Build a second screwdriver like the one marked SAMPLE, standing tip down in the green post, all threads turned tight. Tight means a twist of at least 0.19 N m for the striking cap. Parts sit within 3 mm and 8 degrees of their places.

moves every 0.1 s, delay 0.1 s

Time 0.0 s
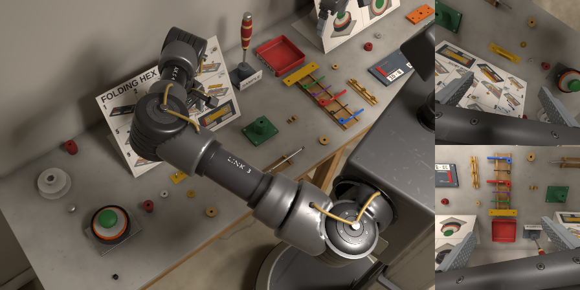C559 R586757505500600500437500422110e641659508 L481771426500600500437500422110e476687368

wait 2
R502499502
R506499506501501501500
R510499510501501502500e515499499
R515499513501502503500e520499498
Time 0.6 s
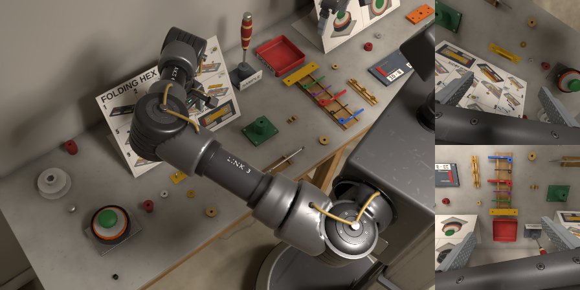C559 R587757506499600500437500423110e642659508 L481771426500600500437500422110e476687368

R518499515501502503500e525500498
R522500517502503504500e531503497
R525502518502503505500e536505496
R528504517502503505500e539509496
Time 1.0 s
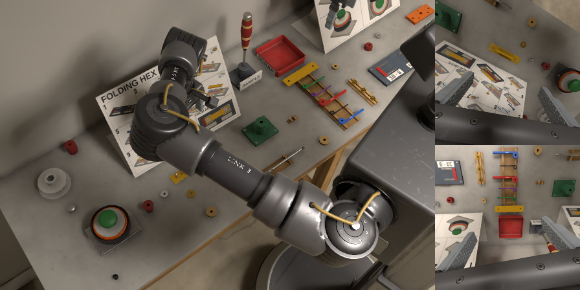C559 R595757512494600502434498425110e652660507 L481771426500600500437500422110e476687368

R529507515501502506500e542512495
R529511512501502507500e543516494
R528516509500502508500e545522493
R525520504499501508500e542530494
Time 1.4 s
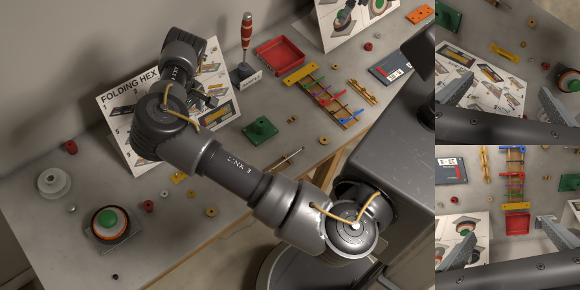C559 R606761518485599504432492427110e669664505 L481771426500600500437500422110e476687368

R520526498498499509500e540537494
R512531492498498510500e537541494
R504535486497496511500
R494537480497494511500e525552497
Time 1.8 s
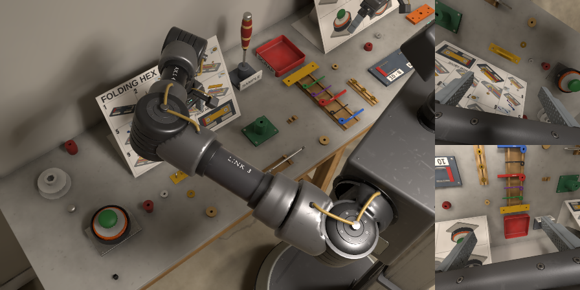C559 R613772517472596501435481426110e686678502 L481771426500600500437500422110e476687368

R484537474497492512500e517556498
R473537467497490512500e507559501 Le500500500
R463535462497487513500e497560503
R456531457497485513500e488556505
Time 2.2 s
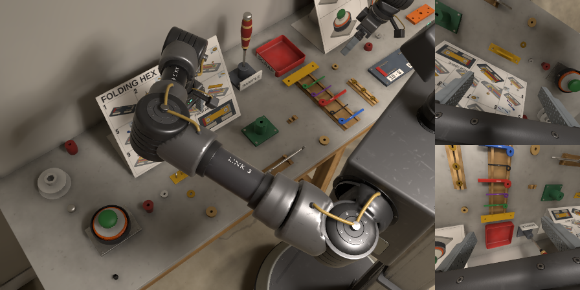C559 R606786506457590492449468420110e693700501 L481771426500600500437500422110e476687368

R448525452499483513500e478555507
R445519448500481513500e469549509
R444514446501480513500e461543510
R445508445503479512500e456537511
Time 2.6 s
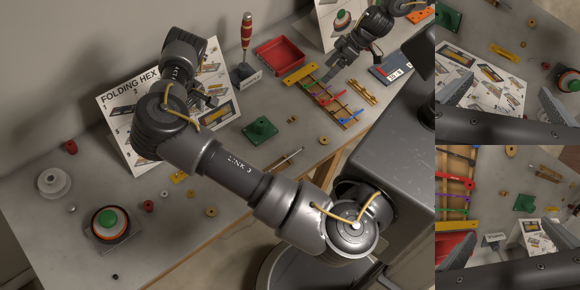C559 R585796486445581478477460411110e685723504 L481771426500600500437500422110e476687368

R448503444504478512500e451530511
R453500445505477511500e448522511
R458497448507477510500e446515510
R464496451508478509500e446508509
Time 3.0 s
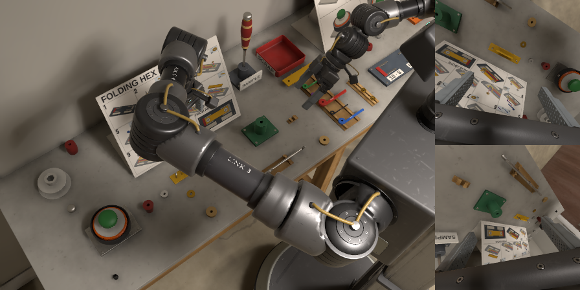C559 R564798464441573465511465407110e666736508 L481771426500600500437500422110e476687368

R470495454509478509500e447502508
R477496459509479508500e450497506
R482496465510481507500e454493505
R487497471509483505500e458491503
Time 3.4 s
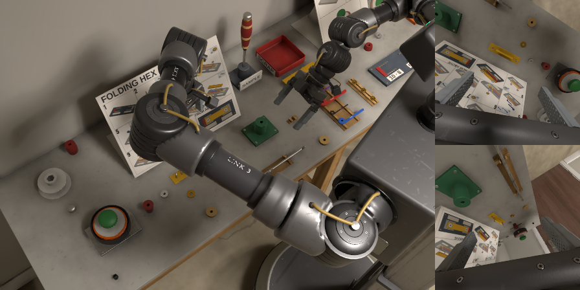C559 R553796447445571457542480412110e645737512 L481771426500600500437500422110e476687368

R490497475509485505500e463490502
R492498480508486504500e467489501
R495499484508488503500e471489500
R497500489506491502500e478490500
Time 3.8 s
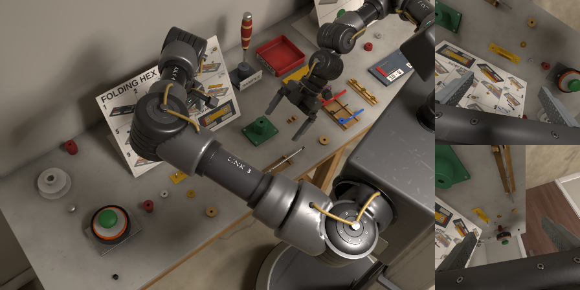C559 R549795437449573455561493421110e629733513 L481771426500600500437500422110e476687368

R498500492505493502500e484492500
R498500496503496501500e490495500
R499500497502498501500e494497500
R500500499
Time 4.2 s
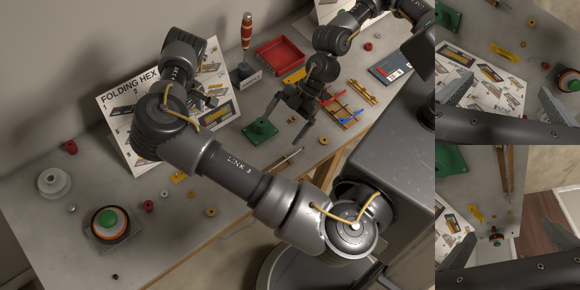C559 R548795434451575456567500426110e622730513 L481771426500600500437500422110e476687368

hold
hold
R498507496499500499485 L496503492500502500500e497497493
R494516491499500499460 L491508483499505500489e494493486
R490528484500502499460 L485512472499513499500e493489482
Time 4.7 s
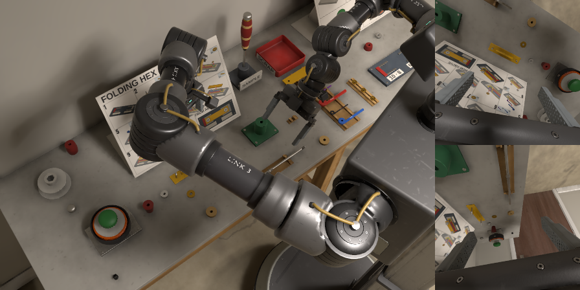C559 R548796434451575456567500426110e621730512 L481772425500600500436500423110e475687367

R486536480501504500460 L481514467498521498480e492490479
R485542478501505499460 L482515467497528497500e493495482
R485545478501505499460 L485513471495531497492
R487545480501505499468 L487511474494533497500
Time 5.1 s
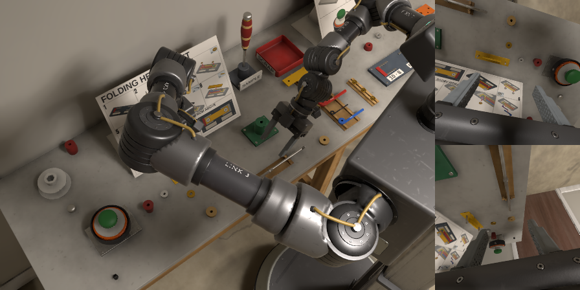C559 R543809427450576458564499423060e614742506 L474777413502600497419500442090e472683359

R490541484501504500500 L488511477494533498493
R493532490 L487510477494534499500
R496523494 L487510477494534499492
R499511498500501500500 L487510477494533500500
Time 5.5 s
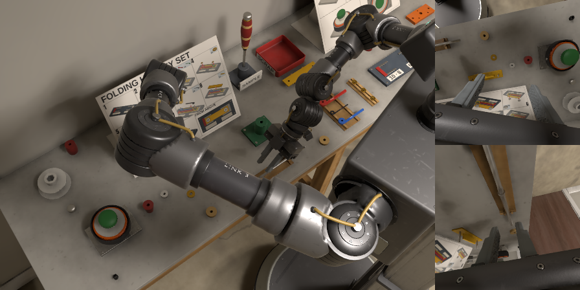C559 R538826420449577461560500420028e611755497 L469782404501599488401500484075e472683358

R500504499 L487511478493533501493
L486510478493533502500e498503497
L486510478494534502493e498503497
L486511478494533502500e495505490
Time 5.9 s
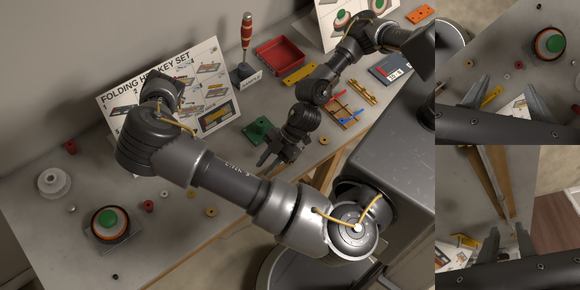C559 R538829420449577461560500420028e611757496 L463786395493598480405500530060e472684358

L485511478495534503492e494507488
L485511479495533504500e493507485
L485511480496533505493e492511482
L486511480496533505500e491511477
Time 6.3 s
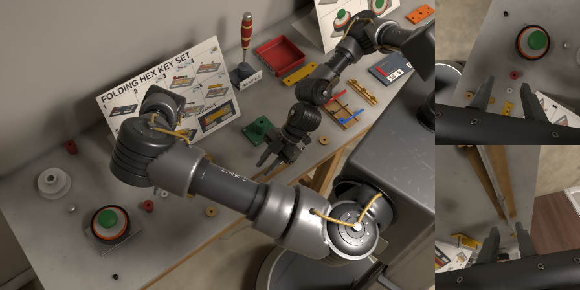C559 R538829420449577461560500420028e611757496 L457790386480596479429500570045e469686353

L486511481497534506493e489515469
L486512481498534506500e489518464
L486512481498533506497e489522457
L486512482499533506500e491524449
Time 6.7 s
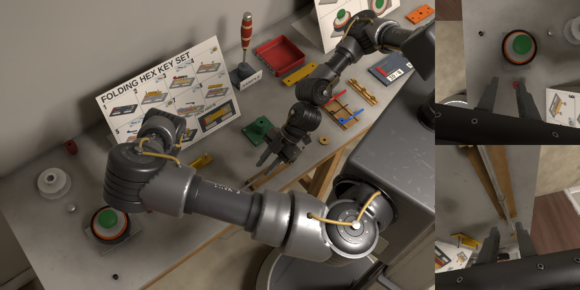C559 R538829420449577461560500420028e611757496 L452795379465593488468500595031e465692342

L486511483500533506500e494523442
L487512483501534506500e498525433
Re498497501 L488511483501534506500e504524429
L489513483502534506500
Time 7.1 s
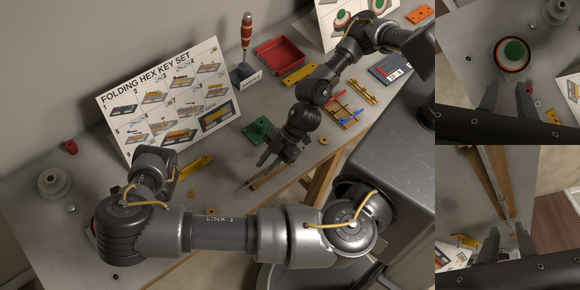C559 R538829420449577461560500420028e611758496 L446800372456590506514500599028e463701320

L489512483503534506500
L490513483504534505500
L490512485505534505500e522517440
L490512486506534505500
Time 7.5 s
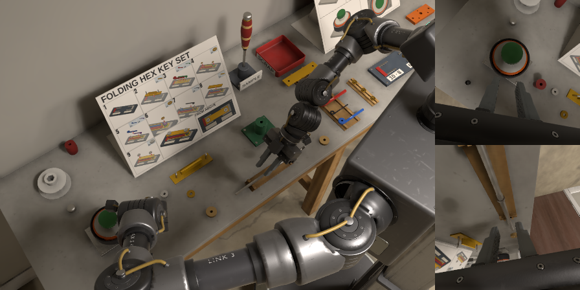C559 R538829419449577461560500420028e611757496 L442805365457586528556501583028e467708293

L491512485506534505500
L492512485507535504500
L493513485507535502500
L494514484507535501500
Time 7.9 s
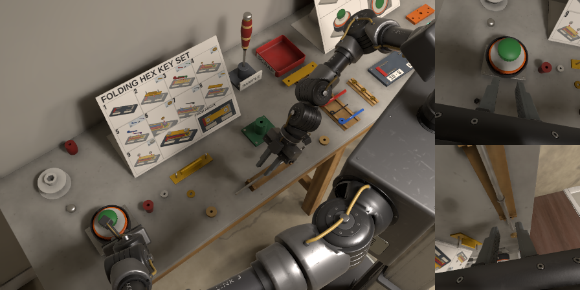C559 R538829420449577461560500420028e611757496 L438810359471581551587501549028e474713278

L494515484507534501500
L494517482506533501500
L493520481506532500500
L492525478505529499500
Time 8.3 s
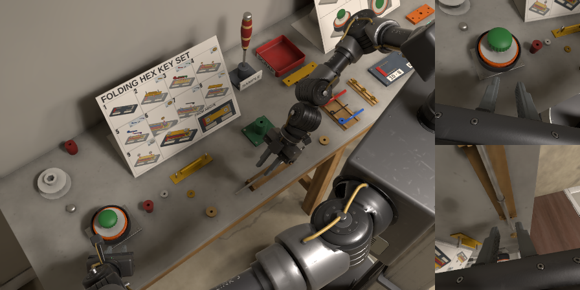C559 R538829420449577461560500420028e611757496 L435816352498575566600500503028e474717280

L492529478505525499500
L495527484503516499500
L497522491501508500500
L499512496
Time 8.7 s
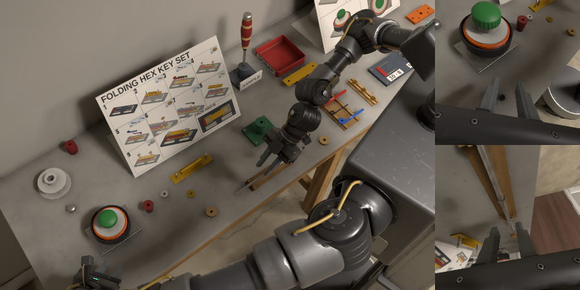C559 R538829420449577461560499420028e611757496 L432827344522571567595500469028e471730293

hold
hold
hold
hold
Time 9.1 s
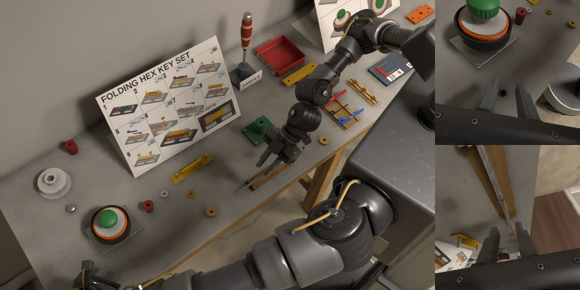C559 R538829420449577461560500420028e611757496 L432830343523571567595500467028e472735295

R500504499
R500508498500500501500
R500514498
R501516499
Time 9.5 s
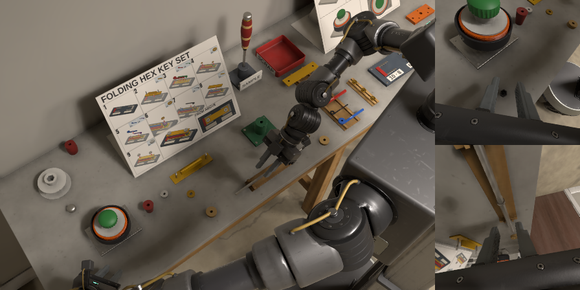C559 R538831419448576461560500420028e611758495 L432830343523571567595500468028e472734295

R500516500500499500500
R501515500
R500511501500500500500
R500507500
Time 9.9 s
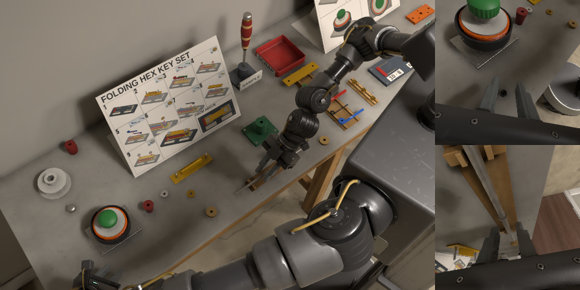C559 R538837419449576461561500420028e612761493 L432830343523571567595500468028e472734295

R500503500
hold
hold
R500500500500500500472
hold
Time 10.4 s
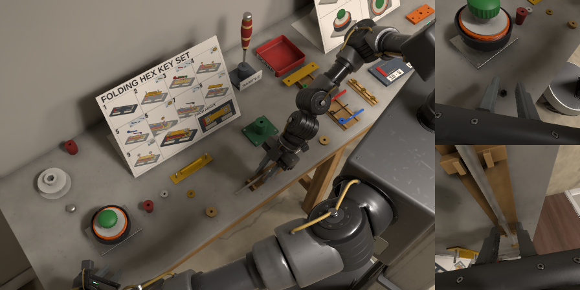C559 R538838419449576461560500420028e612762492 L432830343523571567595500468028e472734295

hold
hold
hold
hold
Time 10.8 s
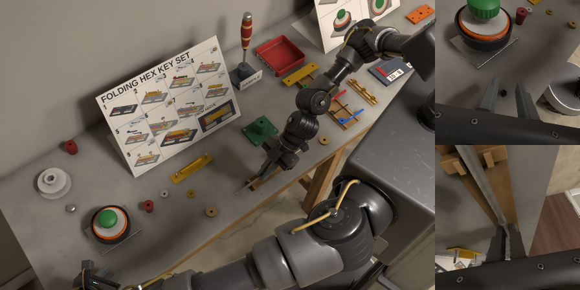C559 R538838419449576461560500420008e612762492 L432830343523571567595500468028e472734295

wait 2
R502490502500497500500
R503479504501493499500e491480513
R506471508504485496500
R509471511508476493500
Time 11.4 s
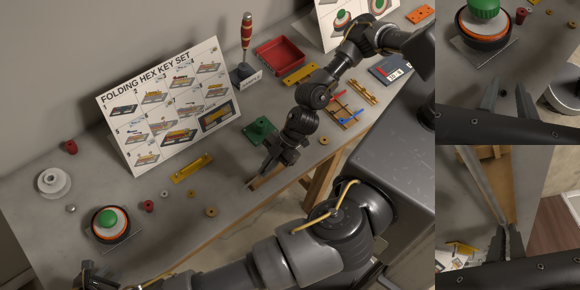C559 R539833420451577459565500424008e611759495 L432830343523571567595500468028e472734295

R511474513511470491500
R512479514513468491500
R512482515514468492500 L500500500
R511483516515468493500e457456493
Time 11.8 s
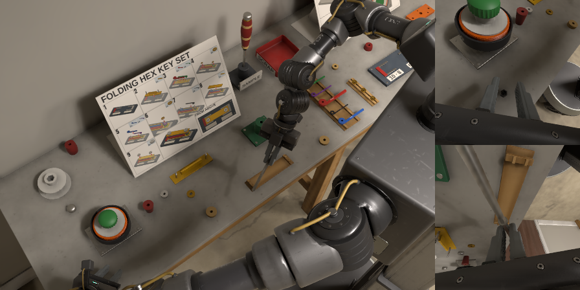C559 R543824425478587457590501456008e598742499 L432830343523571567595500468028e472734295

R511483517517469495500
R510483519517468497500
R510484519517468499500
R509484519517468500500
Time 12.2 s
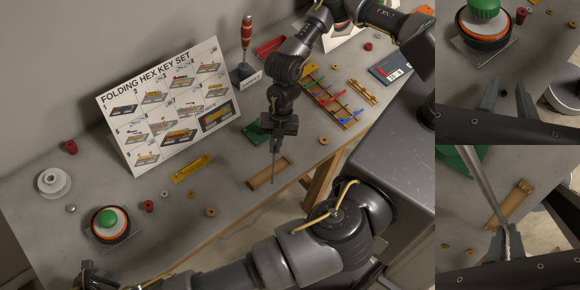C559 R547817432498596472600501498008e583726496 L432830343523571567595500468028e472734295

R509484520517468502500
R507484520516469504500e481470488
R507484520516469506500e485472490
R506484521515468508500e490474493
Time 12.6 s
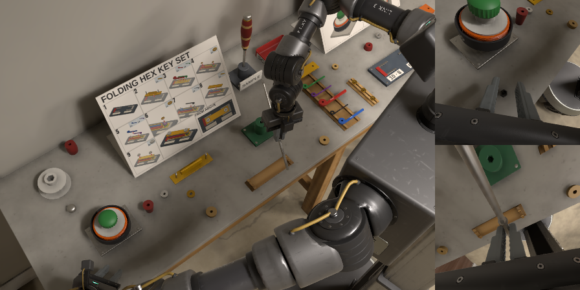C559 R551811440501600495591501541008e574714492 L432830343523571567595500468028e472734295

R506485520513468510500
R505485520512469511500
R505486519511469512500
R505486518510469513500
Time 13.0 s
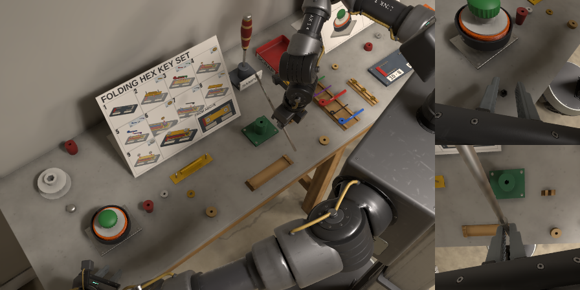C559 R553805448486598511565501576008e572706491 L432830343523571567595500468028e472734295

R505486518508469514500
R505487517506469515500
R505489515504471514500
R505490513502474514500
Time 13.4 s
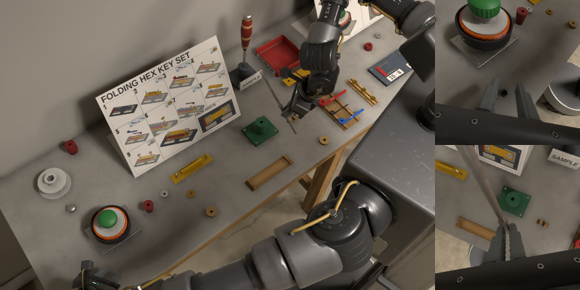C559 R554800454462592510526500597008e584705500 L432830343523571567595500468028e472734295

R505491512500476513500
R505491511499477513500
R505491511499476513500e600524516
R505490512497474514500
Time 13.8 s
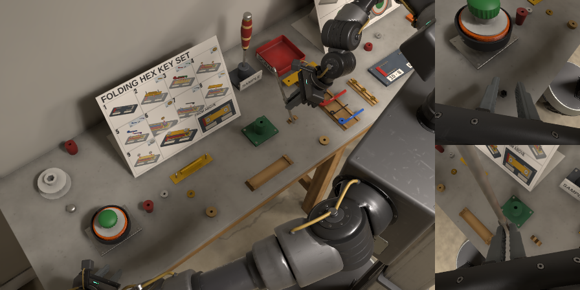C559 R556796459446584496493501600008e619717515 L432830343523571567595500468028e472734295

R505490513495471516500
R508492517494470516500
R511494521493471516500
R509500519493478512500
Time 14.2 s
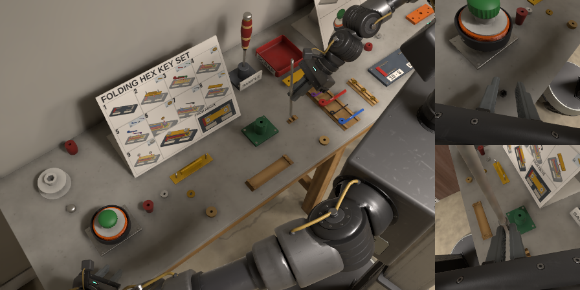C559 R559793465438572469455500589008e651720516 L432830343523571567595500468028e472734295

R505507514495486507500
R501508507498494503500
hold
hold
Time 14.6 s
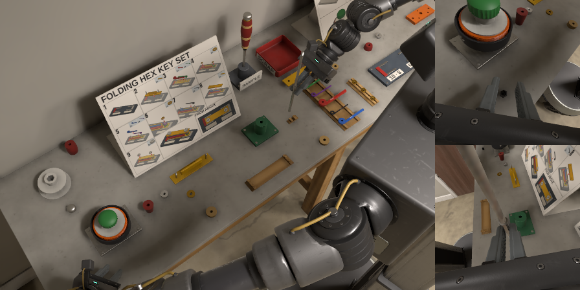C559 R561796470438564454440500580008e658720515 L432830343523571567595500468028e472734295

R500500500500500500500
R500500500
R498500499
R493500498
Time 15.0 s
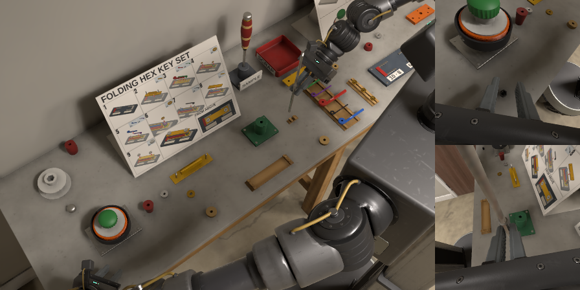C559 R561796470438564454440500580008e658721515 L432830343523571567595500468028e472734295

R486500496
R478500494
R472500492
R469501491500500499500
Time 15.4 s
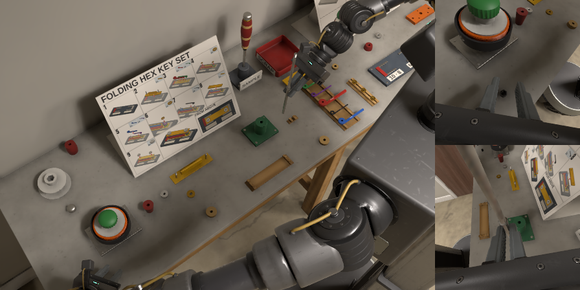C559 R555796468438564454440500580008e653722515 L432830343523571567595500468028e472734295

R469503492e465505501
R471504492e468505500
R476506494e474505499
R484507496
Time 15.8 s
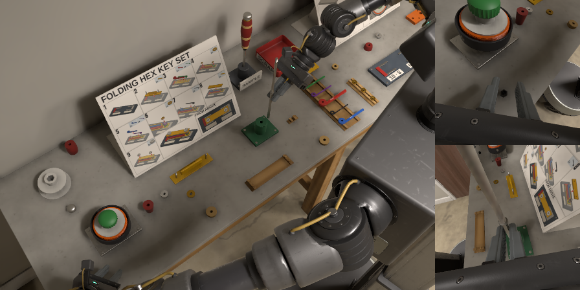C559 R543797465439565454440501580008e640724516 L432830343523571567595500468028e472734295

R491508498
R497508499
R499506500
R500506499
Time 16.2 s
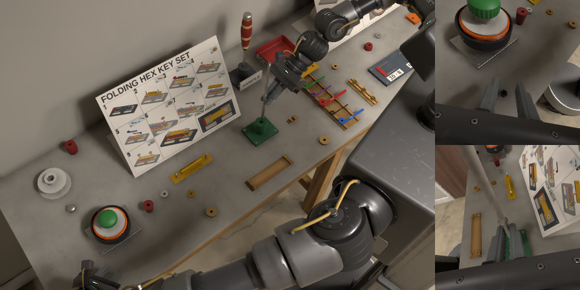C559 R539801464439565454440500580008e635727515 L432830343523571567595500468028e472734295

R500506499
R501506500
R501504500
hold
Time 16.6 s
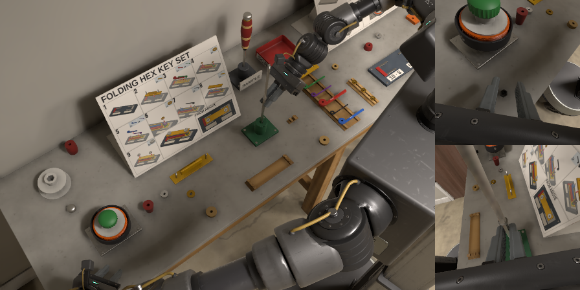C559 R539803464439564454440500580008e634728515 L432830343523571567595500468028e472734295

hold
R501505500 L500501500500497500500
R501510500 L500503500500494499500
R501514500 L500505500500492499500
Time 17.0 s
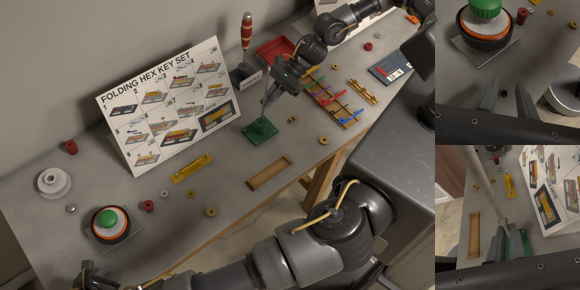C559 R539805464439564454440500580008e634729514 L432830343521571567595500470028e472734295

R501515501 L499508500500491500500
R501516501 L499512499500491501500
R501515500 L501516499500494500500
R501512500 L500516500500497500500
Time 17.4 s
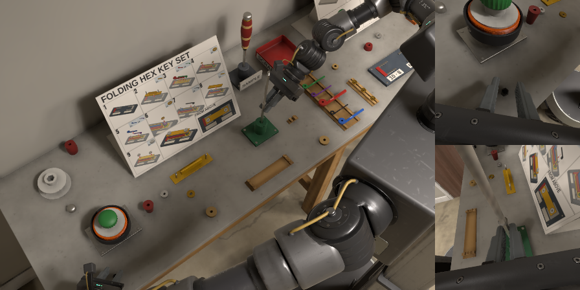C559 R539811464439564454440500580008e633733513 L432834343513571569598500481028e474736292

R501510500 L500514501
L500510500
R501502500 L501506500
hold
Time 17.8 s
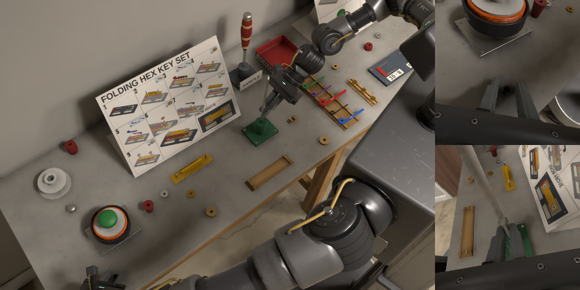C559 R539814464439564454440500580008e632735512 L432839343512571569598500483028e475742294

hold
L500500500
L500500500500500500472
hold
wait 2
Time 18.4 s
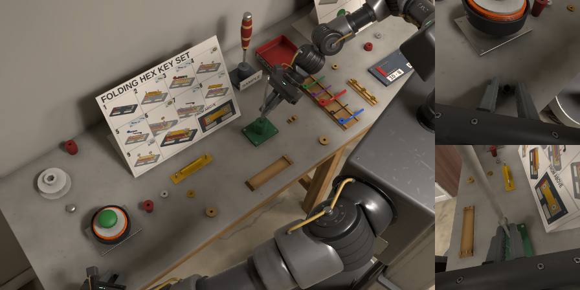C559 R539814464439564454440500580008e632735512 L432840343512571569598500483025e476743295

hold
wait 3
R501500500500499499526
hold
hold
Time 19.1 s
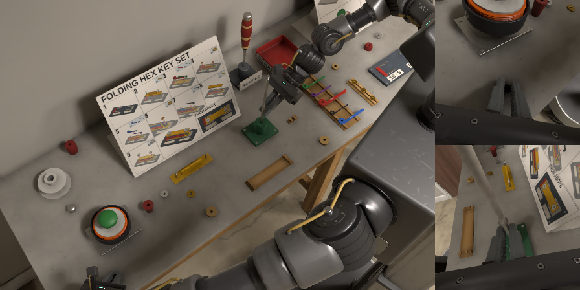C559 R539814464439564454440500580008e632735512 L432840343512571569598500483012e476743295

R500499500500500500500
hold
hold
R504499504 L502495502
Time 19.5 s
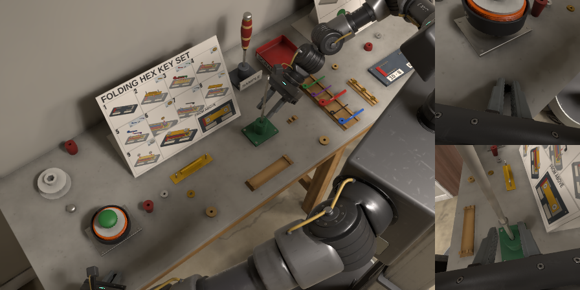C559 R539814464439565454439500580034e632735512 L432840343512571569598500483012e476743295

R512498510500501500500 L507487506
R523498520500502500500 L516478513
R533499529500505500500 L527471522500501500500
R539501537500508500500 L535468529500503500500
